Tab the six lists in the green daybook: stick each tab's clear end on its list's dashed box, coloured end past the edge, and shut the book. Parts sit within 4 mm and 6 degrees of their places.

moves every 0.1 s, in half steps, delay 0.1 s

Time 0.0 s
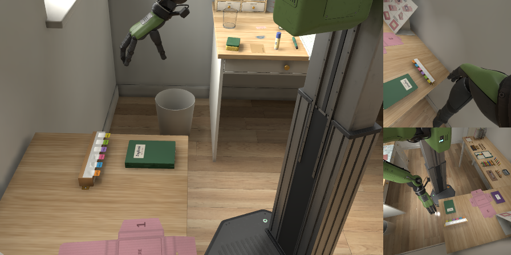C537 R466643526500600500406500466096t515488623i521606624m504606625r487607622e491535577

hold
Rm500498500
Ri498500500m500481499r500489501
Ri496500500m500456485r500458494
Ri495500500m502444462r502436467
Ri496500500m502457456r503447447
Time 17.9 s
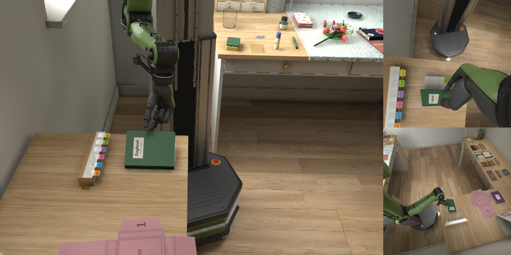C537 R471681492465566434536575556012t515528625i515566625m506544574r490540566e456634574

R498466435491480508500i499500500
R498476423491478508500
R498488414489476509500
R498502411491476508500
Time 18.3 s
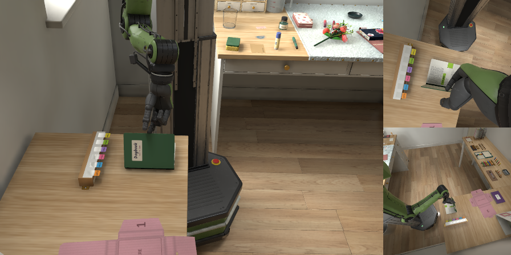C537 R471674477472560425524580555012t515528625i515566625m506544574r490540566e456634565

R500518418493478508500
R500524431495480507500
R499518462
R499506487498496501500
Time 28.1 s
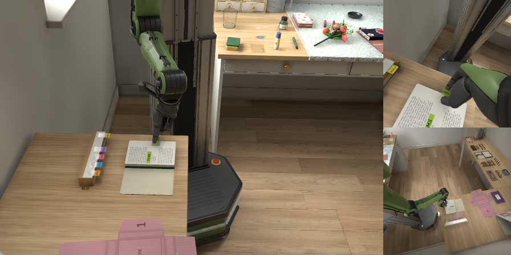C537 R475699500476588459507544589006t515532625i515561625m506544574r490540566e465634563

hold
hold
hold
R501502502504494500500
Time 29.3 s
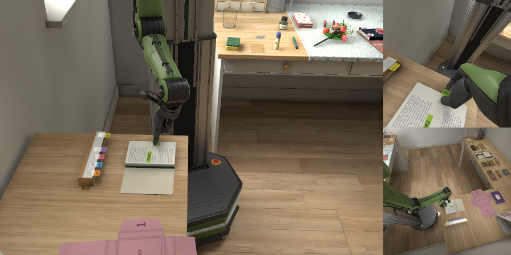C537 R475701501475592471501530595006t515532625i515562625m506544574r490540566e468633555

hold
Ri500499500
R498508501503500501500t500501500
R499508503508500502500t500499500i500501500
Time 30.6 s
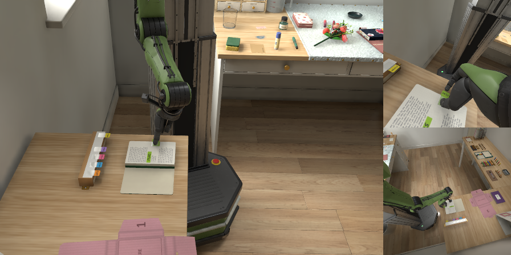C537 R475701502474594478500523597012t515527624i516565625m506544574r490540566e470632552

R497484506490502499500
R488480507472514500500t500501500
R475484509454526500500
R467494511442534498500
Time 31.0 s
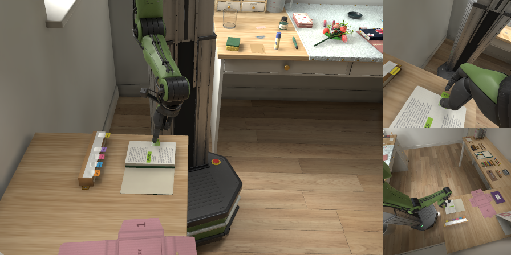C537 R474699502473592471504531595012t515527625i516565625m506544574r490540566e467634557

R465498508440536495500
R468502504444532490500
R471502502453526490500
R480502502467518491500
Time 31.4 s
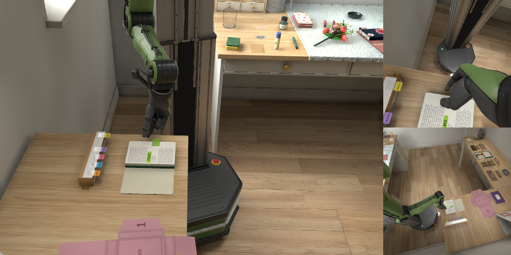C537 R467697502465575444526565571012t515528625i516565625m506544574r490540566e456634576

R489500501480510493500
R494500501489504497500
R497500499495502498500
hold
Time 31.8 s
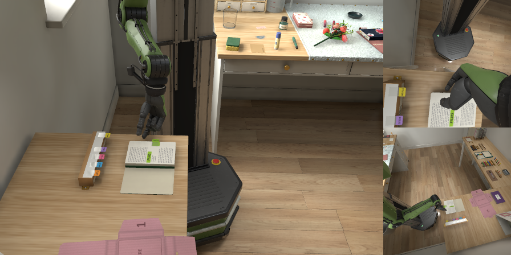C537 R464697502463566435535575556011t515528625i516565625m506544574r490540566e451632583

R500500500
hold
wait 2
R503510496
R502516492500502500500
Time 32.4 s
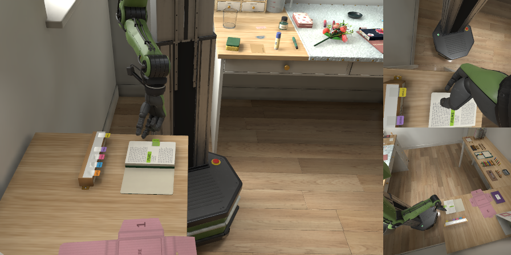C537 R464697502463566435536575556011t515528625i516565625m506544574r490540566e451632583

R502512487
R502504487
R501500490
R502498495
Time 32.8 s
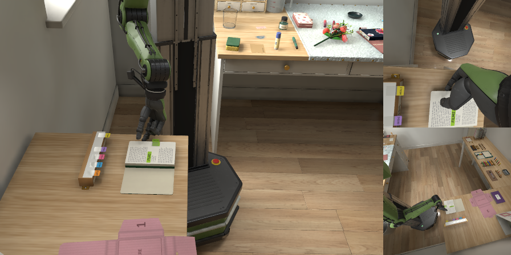C537 R464699500462566435536575555012t515528625i516565625m506544574r490540566e452633581

R500494496i499501500
R501488497
R501482497
R501478497
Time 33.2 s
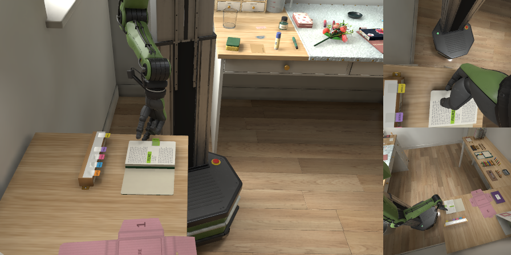C537 R464697499462566435536575555012t515528625i515566625m506544574r490540566e452633580

R499472494498500501500
R500468491
R499462487499498503500
R500456479499498503500
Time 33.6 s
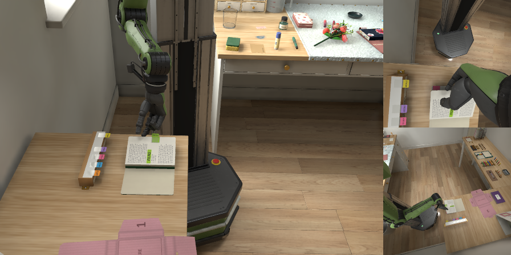C537 R464692498462565434536576555012t515528625i515566625m506544574r490540566e451633580

R500452472497498504500
R499452466496496505500
R499454457494490506500
R498458448492484507500
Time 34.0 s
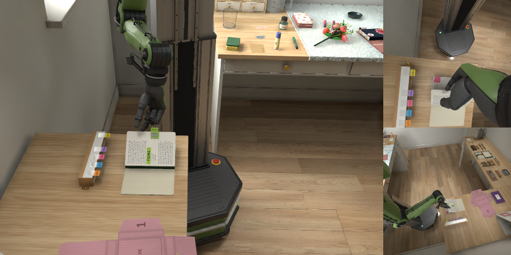C537 R464682492462563432532578554012t515528625i515566625m506544574r490540566e451633576

R499464436491480508500
R497472426491478508500
R498486419491476508500
R499500416491476509500
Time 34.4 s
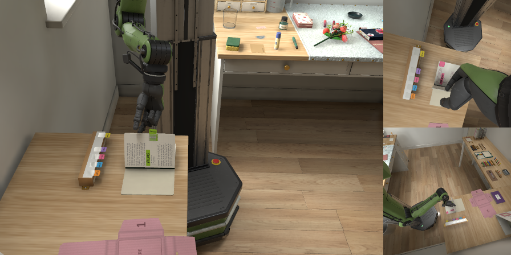C537 R464675478470557423520582553012t515528625i515566625m506544574r490540566e450633567

R498514419493478508500
R499522429495480507500
R501518456497488504500
hold
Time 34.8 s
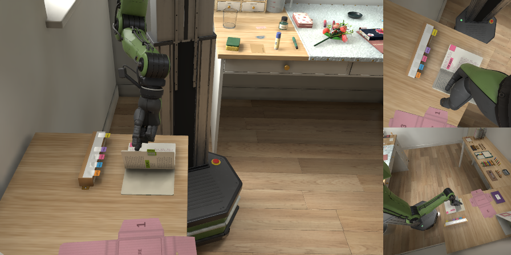C537 R464678462479552417507585551012t515528625i515566625m506544574r490540566e452632556

hold
hold
hold
hold
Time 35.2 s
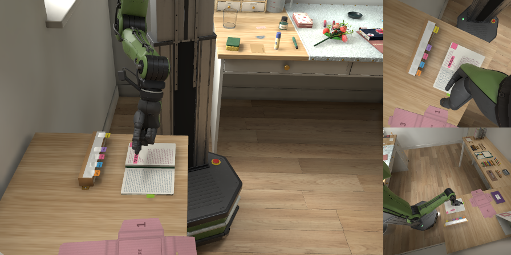C537 R465678462479551417507586551012t515528625i515566625m506544574r490540566e453632555

R490510506504526495500
R480520513508552489500
R475524516509566488500
R475526516509566491500
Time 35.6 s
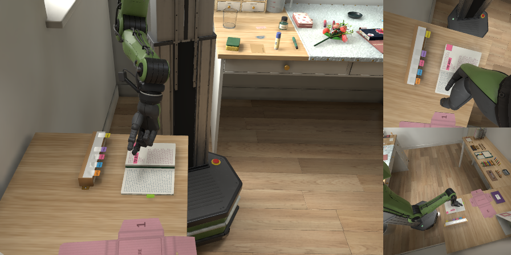C537 R461681464464556425523583551012t515528625i515566625m506544574r490540566e453631553

R474526515509568492500
R474526515509568495500
R473526513505568497500
R471528514504568500500
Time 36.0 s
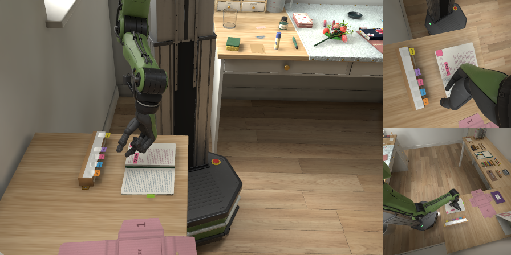C537 R455686468437562453548579538012t515528625i515566625m506544574r490540566e455630547

R471528514503568501500
R470528512500568504500
R468528513498568505500
R468528513497566506500
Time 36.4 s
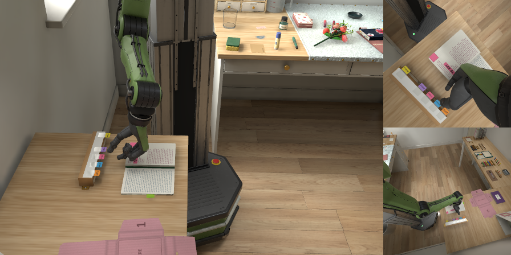C537 R447692472421561489559580512012t515528625i515566625m506544574r490540566e456627539

R467526511495552507500
R465524508497536506500
R471518505497518504500
R478512501499506503500
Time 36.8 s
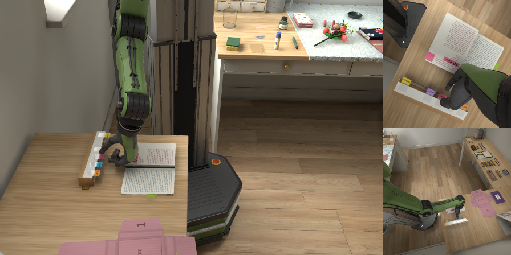C537 R440697475419557515556582491012t515528625i515566625m506544574r490540566e455624533

R487506501
R491502500
hold
R498502501
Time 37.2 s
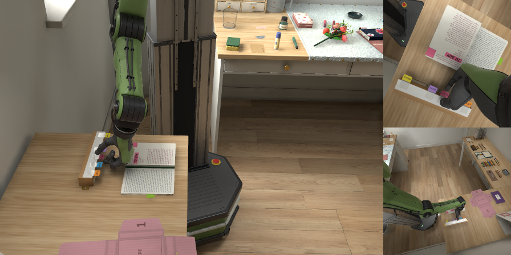C537 R438698475418556516555583490012t515528625i515566625m506544574r490540566e455624532

hold
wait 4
R501498502t500506500i500495500
hold
R501498502t500506500
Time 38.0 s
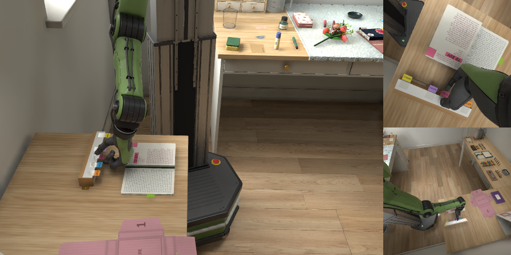C537 R437699475418556515555583490011t515529625i515565625m506544574r490540566e454624533

Rt500506500i501495500
Rt500505500i501495500
Rt500505500i501495500
Rt500506500i500495500
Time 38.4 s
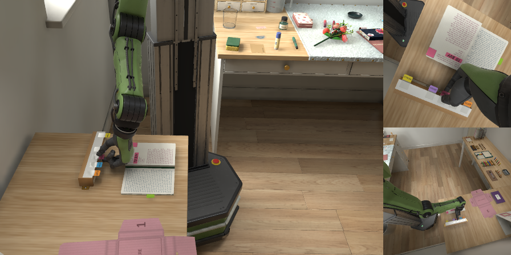C537 R438698475418556515555583490000t515536625i516559626m506544574r490540566e454624533

R503498501t500506500i500495500
R507484501500500500500i500495500
R513470502500498500500t501505498i501496498
R519462505502490499500t501509496i501492496m500500497r500500497
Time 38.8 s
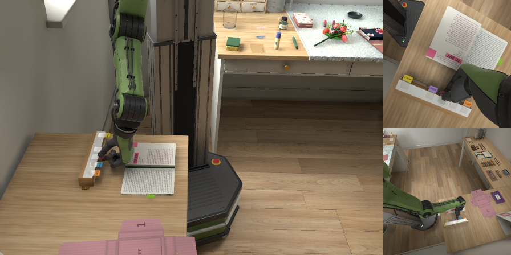C537 R438697475418556515555583490000t515540625i516555626m506544574r490540566e454624533

R524464514503480498500t501510496i501493496
R525478527507460496500m500500497r500500497
R524492539510444494500i501492498m500500497r500500497
R524500546509434492500m500500497
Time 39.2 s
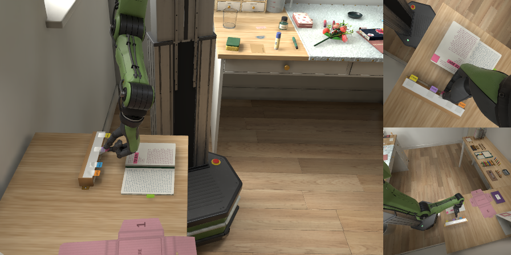C537 R443691478418557504557582500000t515543624i516554625m506544571r490540563e453627540

R521500546508432493500m500500497r500500497
R521500546506430494500
R520502544504430495500m500500497r500501497
R519502542503432496500
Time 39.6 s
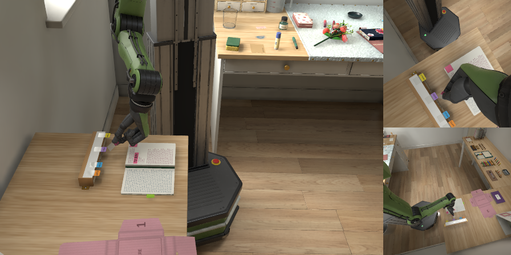C537 R448691486427561469553579532000t515543624i516553626m506544568r490541560e450631556

R517502543501432497500
R519502542500430500500m500500497r500501498
R519504542498430501500
R518504540499430503500
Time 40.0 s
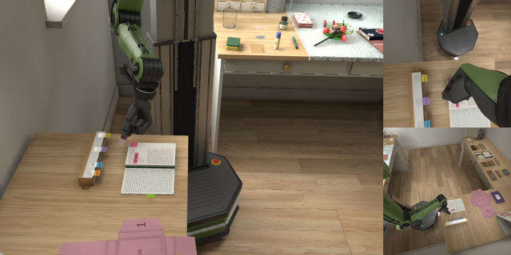C537 R453691493451563439532578554000t515543624i516553626m506544565r490542558e446632573

R516508537498434505500
R511518524499456503500
R505526509498478501500
R502524499500492500500
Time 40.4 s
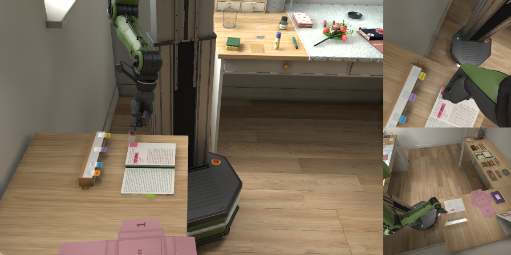C537 R457693500480561424505578562000t515543624i516553626m507544563r490542556e443630585

R502514499
R502506499
hold
R501502502
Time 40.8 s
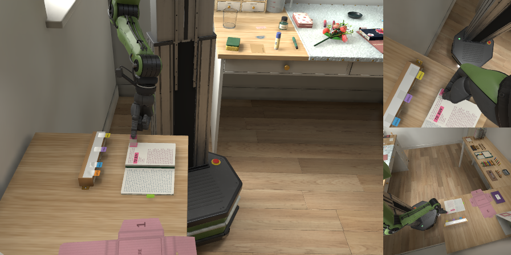C537 R458697500483561423503578562000t515543624i516553626m507544563r490542556e444630585

hold
hold
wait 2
R499500498t501504499i501496499
R497500499500498500500t500499500i500499500
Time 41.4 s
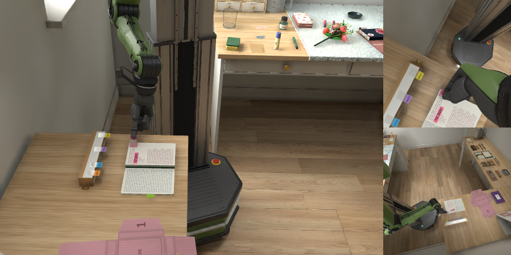C537 R458697500483561423503578562000t515543624i516553626m507544563r490542556e444630585

Rt500499500i500502500
Rt500498500i500503500
R500500500500500500500t500497500i499504500
Rt500492500i499508500m500500502r500499502
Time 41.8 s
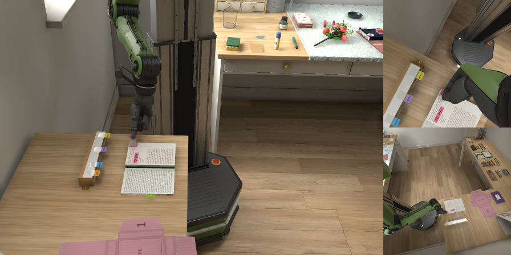C537 R457697500483561423503579562000t515540625i516555626m507544563r490542556e444630585

Rm500498504r500499505
Ri499505500m500499507r500498506
Rm500500504r500499506
Rm500500503r500499505
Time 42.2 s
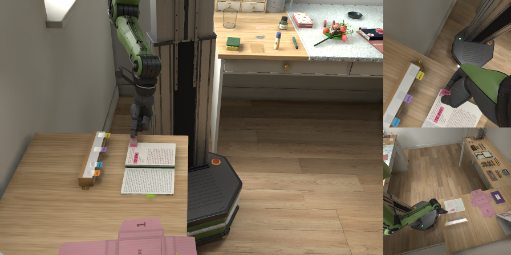C537 R457697500483561423503579562004t515533625i515562626m507543567r490541561e444630585

Rm500499503
R500500500503500501500m500500502
R501502497512504505500m500500502
R501504497523508508500m500501502
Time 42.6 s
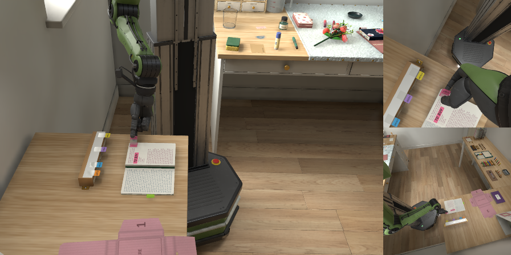C537 R457697500483562423502578562005t515533625i515563626m507542571r490540566e444630585

R503504496528510509500
R503504496531510510500
R503504496531510510500m499501502
R503504496531510510500
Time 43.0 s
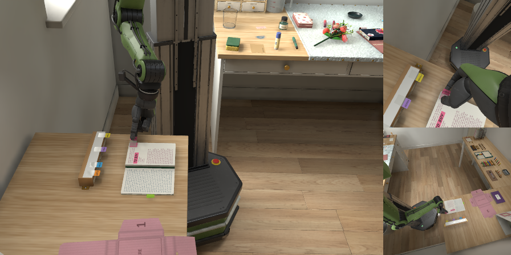C537 R457698500474573437502566575005t515533625i515563626m507543573r490540566e449632576

R503504496531508510500
R503504496530506508500
R501504497519504505500
R502502499508502502500
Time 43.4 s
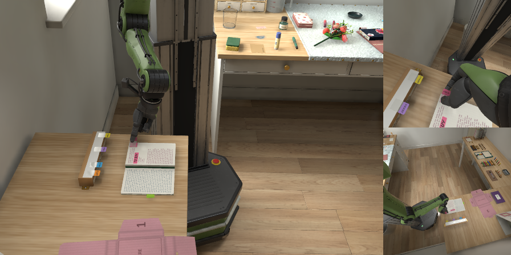C537 R457700500466583455503548588005t515533625i515563626m506544575r490540566e455633564

hold
hold
hold
R500500500
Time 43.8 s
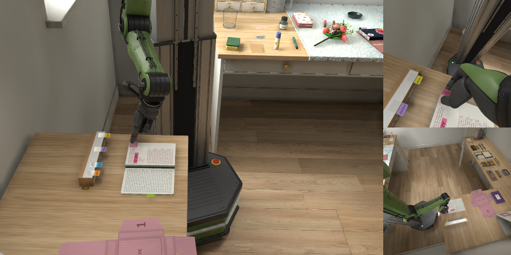C537 R457700500465584459503545589005t515533625i515563626m506544575r490540566e456633562

hold
hold
R500502500504494500500
R500506500511490499500
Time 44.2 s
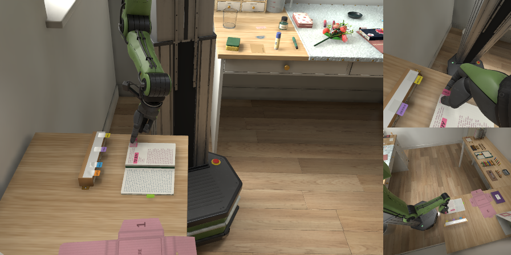C537 R457700500465584459503545589005t515533625i515563626m506544575r490540566e456633562

R502508499512490500500
R502510499512496500500
R501510497515498503500
R501508497518500504500
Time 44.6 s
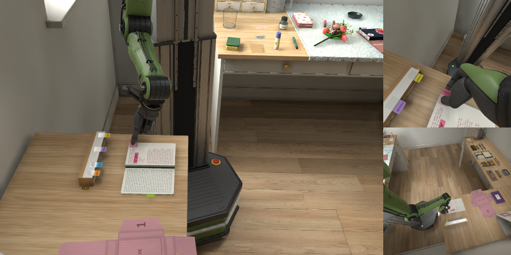C537 R458702500467587463498538592005t515533625i515563626m506544575r490540566e457633559

R499506498515500503500i500499500
hold
R497508499
hold
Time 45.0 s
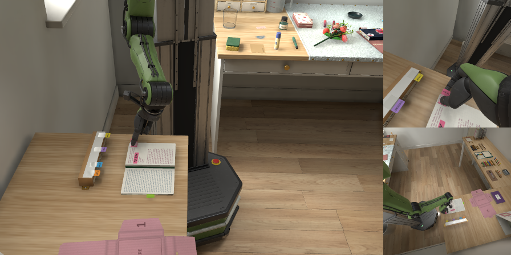C537 R458702500466589471497530595006t516532625i515562626m506544575r490540566e459632555

Rt498497499i500502499
R498508501507500501500t498496499i500504499
R498508501513502502500t498495499
R499506503514502504500t498496500
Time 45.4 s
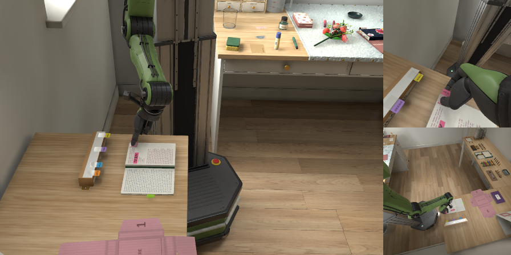C537 R458702500466590472497529596009t516530624i515563625m506544575r490540566e459632554

R499506503510502501500
R498506501507500501500t498498501
R498504501t498500501i500500501
R497496504
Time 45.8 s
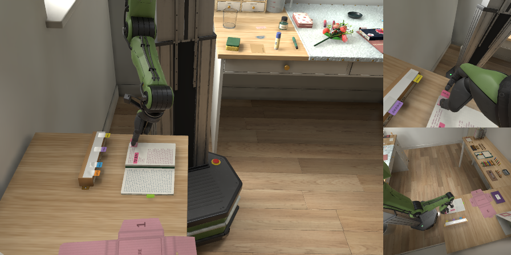C537 R458702501465591478498523597014t516525624i515566625m506544575r490540566e461632551

R498486505496500500500t498502500
R507480505484506500500t498503500
R516480507469514499500t500502500
R521490509456520495500t501501500
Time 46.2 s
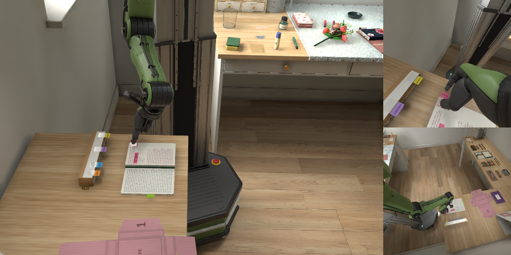C537 R458699501464590475499527596013t514526624i516566626m506544575r490540566e459633555

R523498508448524490500
R524502505448526485500
R524500502449526483500t501500500
R523500503455524482500
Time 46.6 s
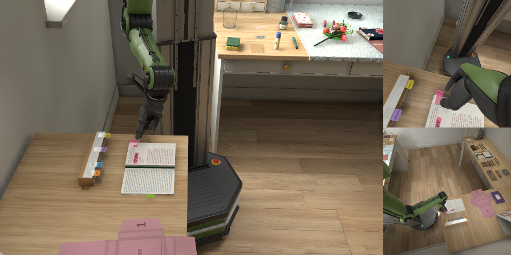C537 R462698502463580452516556581012t514527624i516566626m506544575r490540566e456634569

R521500504462520482500
R515502503474512487500
R510502501486508492500
R504500500493504495500
